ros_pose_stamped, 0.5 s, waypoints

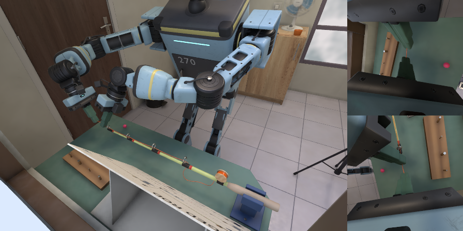R 575 -215 108, -1 40 -92, 100 2 0, 0. L 572 -167 102, 49 -27 -83, -86 -1 -51, 0. Base. Camera 874 391 562, -64 -46 -61, -55 84 -5
right_pose: {position: {x: 0.5754, y: -0.2147, z: 0.1082}, orientation: {x: -0.686, y: -0.699, z: -0.141, w: 0.147}}
right_gripper: {position: 0.0000}
left_pose: {position: {x: 0.5721, y: -0.1674, z: 0.1023}, orientation: {x: -0.651, y: 0.699, z: -0.280, w: 0.093}}
left_gripper: {position: 0.0000}
base: {forward: 0.0000, left: 0.0000, turn_left: 0.000}

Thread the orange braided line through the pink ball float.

right_pose: {position: {x: 0.5753, y: -0.2148, z: 0.1081}, orientation: {x: -0.686, y: -0.699, z: -0.141, w: 0.146}}
right_gripper: {position: 0.0200}
left_pose: {position: {x: 0.5721, y: -0.1672, z: 0.1022}, orientation: {x: -0.651, y: 0.699, z: -0.280, w: 0.093}}
base: {forward: 0.0000, left: 0.0001, turn_left: 0.000}
